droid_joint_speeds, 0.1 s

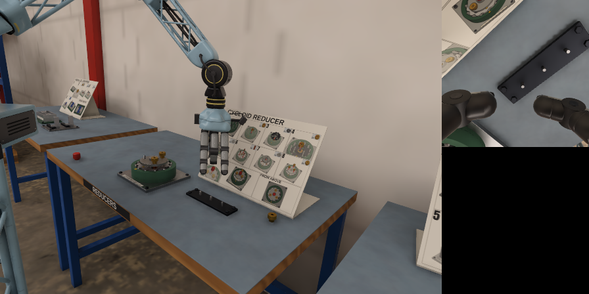R joints 40 47 -40 107 45 43 75, 271 -601 128, 0 1 -100, -100 2 0, 36, tips 0 -31 158, 30 124 157, 0 28 160, -30 124 157. Torso joints 571. Camera -582 -553 432, 95 -8 -29, -7 -100 5

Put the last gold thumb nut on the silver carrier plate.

[0.61, 0.13, 0.30, -0.43, -0.37, 0.11, -1.31, 0.77, 0.000, 0.000, 0.000, 0.000, 0.000, 0.000, 0.000, 0.000, 0.000, 0.000, 0.000, 0.000, 0.000]
